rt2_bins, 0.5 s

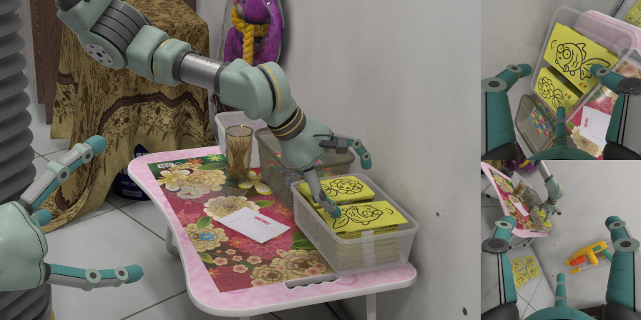R 484 -71 574, 17 98 -7, 91 -13 39, 142, tips 0 -82 147, 71 41 147, -71 41 147. L 578 493 383, 42 46 -78, 29 -89 -36, 101, tips 0 59 146, 51 -29 146, -51 -29 146. Camera 959 -681 1001, -39 81 -43, 89 45 3

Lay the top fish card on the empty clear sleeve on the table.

0 128 128 128 128 128 128 0 128 128 128 128 128 128 128 128 128 145 113 114 101 142 128 73 128 128 128 128 128 128 128 128 128
